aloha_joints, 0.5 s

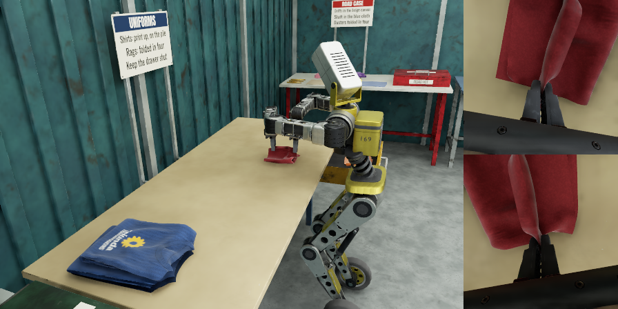R joints 83 45 -88 135 82 -91 89, 303 -129 874, 5 1 -100, 1 -100 -1, 4. L joints 89 -13 -94 59 94 -89 -107, 427 -131 871, -6 2 -100, 0 100 2, 4. Torso joints 348. Base. Camera -182 1711 1620, 40 -84 -37, -91 -41 -5
[1.555, -0.234, -1.635, 1.038, 1.635, -1.547, -1.866, 0.03, 1.451, 0.786, -1.528, 2.357, 1.436, -1.593, 1.560, 0.03, 0.348, 0.000, 0.000, 0.000]

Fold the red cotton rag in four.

[1.512, -0.259, -1.640, 1.000, 1.610, -1.491, -1.880, 0.05, 1.407, 0.853, -1.561, 2.378, 1.361, -1.556, 1.518, 0.05, 0.348, 0.000, 0.000, 0.000]
